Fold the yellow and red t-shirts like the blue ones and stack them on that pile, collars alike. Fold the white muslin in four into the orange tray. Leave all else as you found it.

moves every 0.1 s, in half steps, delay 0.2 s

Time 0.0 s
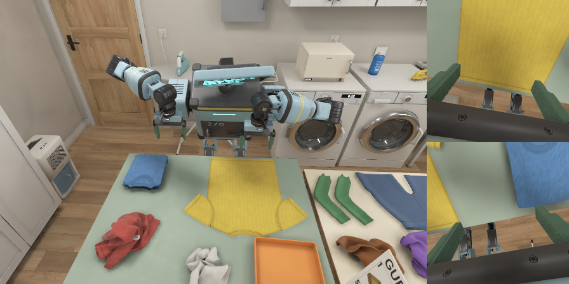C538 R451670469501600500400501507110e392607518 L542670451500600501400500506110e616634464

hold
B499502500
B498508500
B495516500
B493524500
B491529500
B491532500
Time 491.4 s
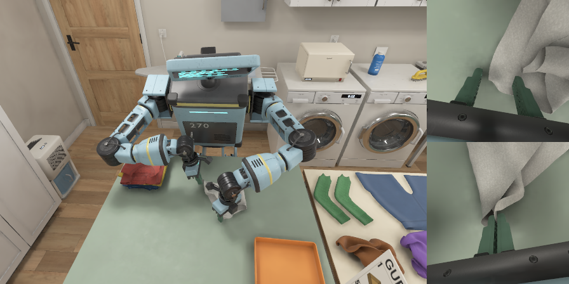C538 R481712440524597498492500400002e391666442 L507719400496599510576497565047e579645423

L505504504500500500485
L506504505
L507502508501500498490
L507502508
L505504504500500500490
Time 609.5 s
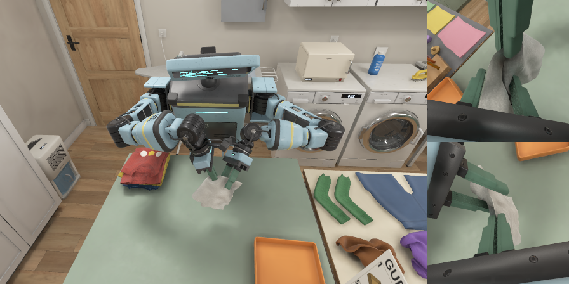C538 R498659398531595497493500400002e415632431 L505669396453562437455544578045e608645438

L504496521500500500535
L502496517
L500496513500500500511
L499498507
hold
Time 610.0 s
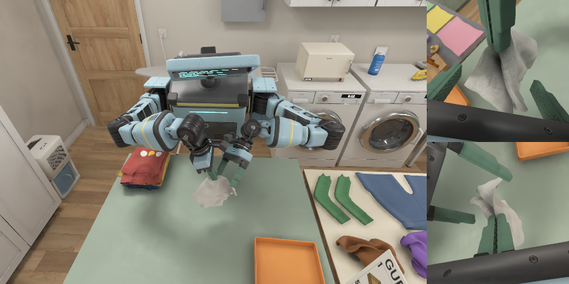C538 R498659398531595497493500400002e415632431 L506668401453562437455544578108e609644438

hold
hold
hold
hold
hold
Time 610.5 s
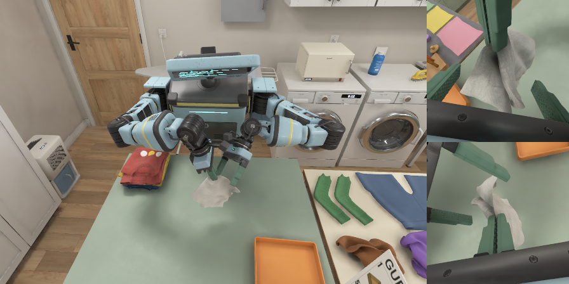C538 R498659398531595497493500400002e415632431 L506668402453562437455544578110e609644438

hold
L496506492
L494510485
L492514481
L489514481
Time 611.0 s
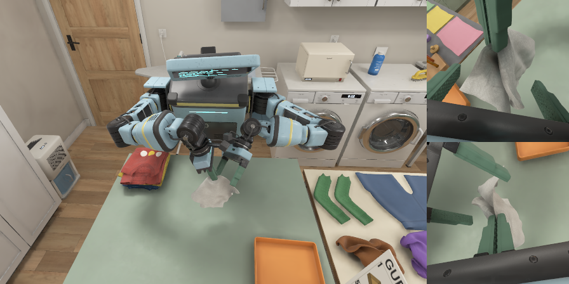C538 R498659398531595497493500400002e415632431 L505668401453562437455544578110e608644438

L490510487
L493506492500500500490
hold
L501500498500500500482
L502500497
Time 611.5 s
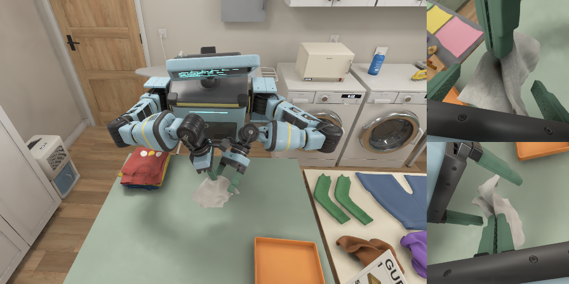C538 R498659398531595497493500400002e415632431 L503671397453562437455544578103e606646436

L502498497
hold
hold
L501500498500500500485
hold
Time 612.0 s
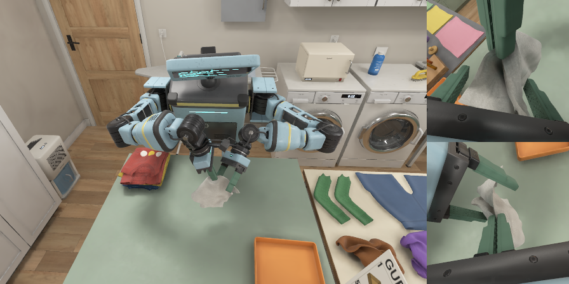C538 R498659398531595497493500400002e415632431 L503671396453562437455544578085e606646436

L501500498
hold
L500500500500500500490
L500500500500500500490
L501498498500500500492
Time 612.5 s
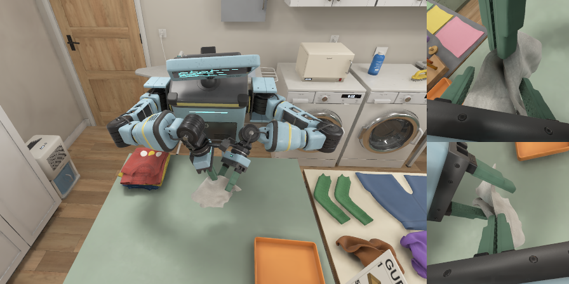C538 R498659398531595497493500400002e415632431 L504671396453562437455544578070e607646437

hold
L500500500500500500503
hold
hold
hold
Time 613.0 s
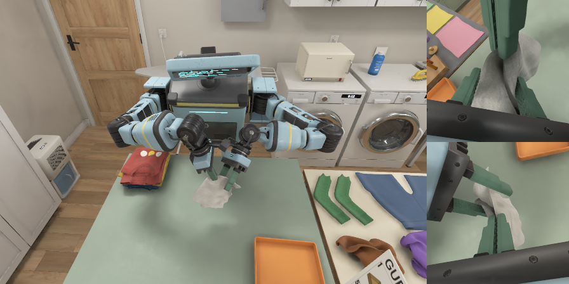C538 R498659398531595497493500400002e415632431 L504671396453562437455544578055e607646437

hold
hold
hold
hold
hold
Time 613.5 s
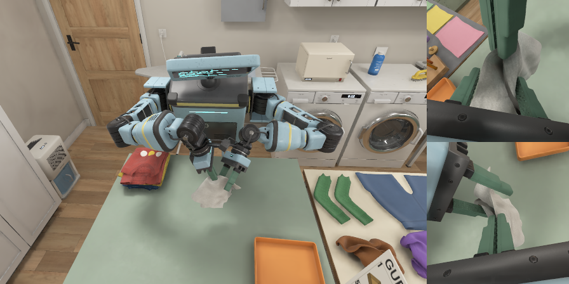C538 R498659398531595497493500400002e415632431 L504671396453562437455544578055e607646437

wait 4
L501500498500500500489
L501498498
L501498498500500500490
L503496500500500500490
L504496501500500500490
L503496502500500500490
L502496501500500500490
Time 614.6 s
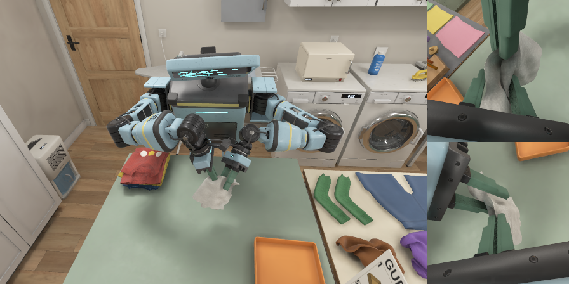C538 R498659398531595497493500400002e415632431 L504670396453562438455544578034e607646437

hold
hold
hold
hold
hold
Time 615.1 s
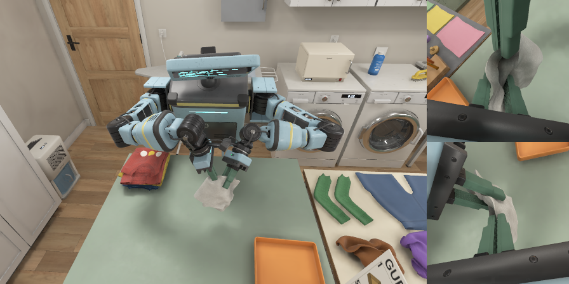C538 R498659398531595497493500400002e415632431 L505670396453562437455544578020e607646437

L500500500500500500503
hold
L500500503500500500528
hold
L499498507500500500540
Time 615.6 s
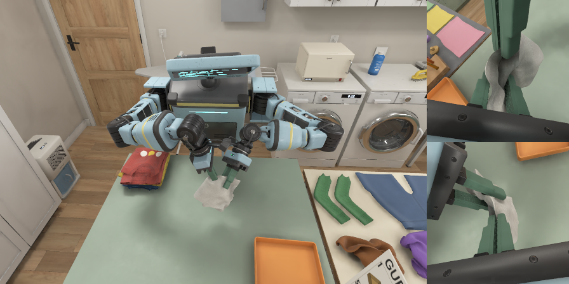C538 R498659398531595497493500400002e415632431 L505670396453562437455544578023e607646437

L502496514500500500535e502492501
L507490521500500500536e508482506
L516480528e516482512
L525468530502502501500
L534460521506506502500
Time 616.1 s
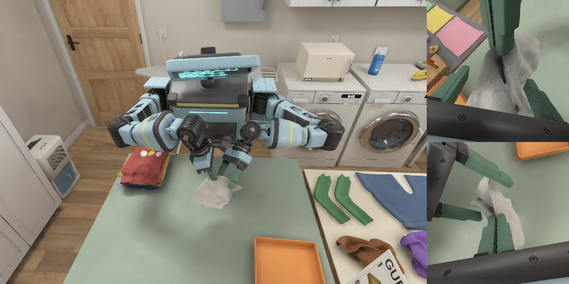C538 R498659398531595498493500400002e415633431 L505669399453562437455544578093e608644438

L539452515508510503500
L541452512509510505500
L541464506511510506497
L537482498512514507500
L537494491515516507496
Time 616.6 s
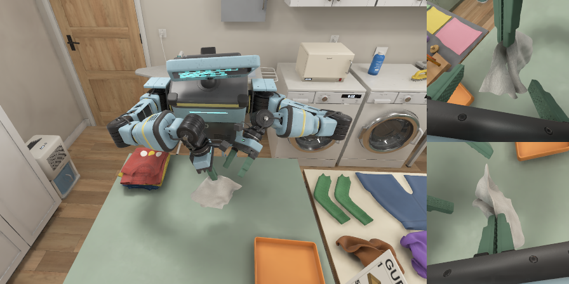C538 R498659398531595497493500400002e415633431 L514658405448564443458539582100e618639447

L539498489515516507500
L537498491514518508497
L539498492514518508500
L536498490517516508497
L531502489517518508500
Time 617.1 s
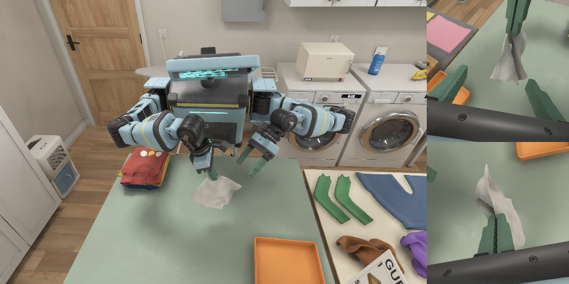C538 R498659398531595497493500400002e415633431 L524655403436566460469525592090e626641458

L527504488517520508496
L525506487517520508500
L524506488517518508497
L524504488515518509500
L520502490512514507500
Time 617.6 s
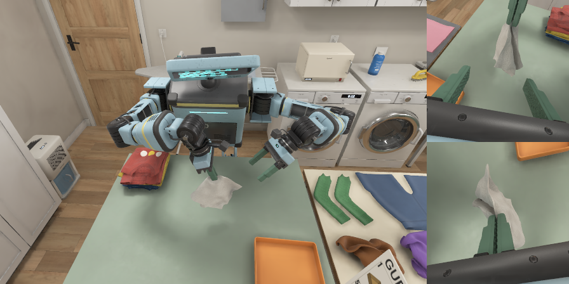C538 R498659398531595497493500400002e415633431 L533655401426565482484509598083e628644460

L509502495
L501502498502502501500
hold
hold
hold
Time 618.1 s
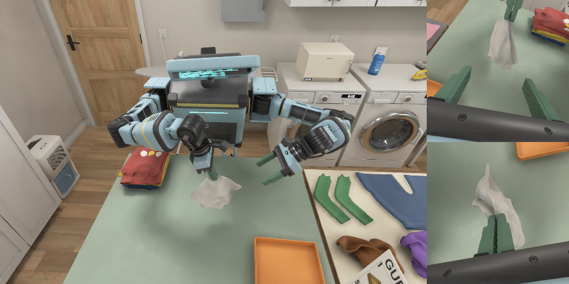C538 R498659398531595497493500400002e415633431 L537655399421561495494500600080e627646459

R500500500503508500500
R500500500506516499500
R498500499506518499500
R498500499506518499500
R498500499506518499500
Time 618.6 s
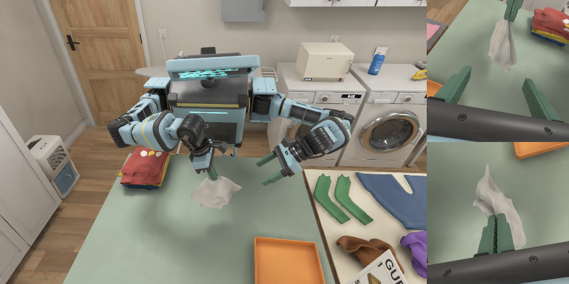C538 R498659398531595498485502401002e415633431 L537656399421561495494500600080e627646459

R498500499507518501500
R498500499507518501500
R500500500506518499500
R500500500506518499500
R498500499506518499500
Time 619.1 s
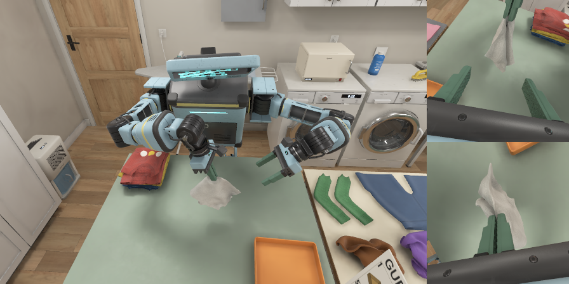C538 R497659398531595498469508405002e415632431 L537656399421561495494500600080e627646459

R498500499506518499500
R498500499506518499500e496494502
R497500500506518499500
R497500500506518499500
R498498499506518499500
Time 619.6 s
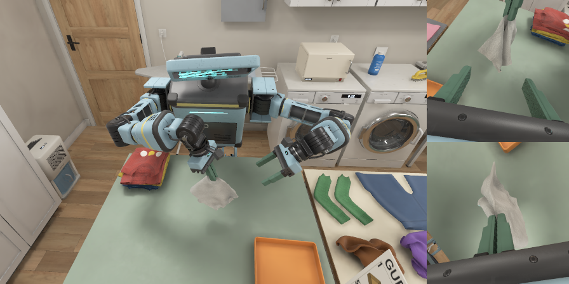C538 R497659398531595497454513412002e415632431 L537656399421561495494500600080e627646459

R498498499506518499500
R500500500507518501500
R500500500507518501500
R500500500506518499500
R498500499506518499500
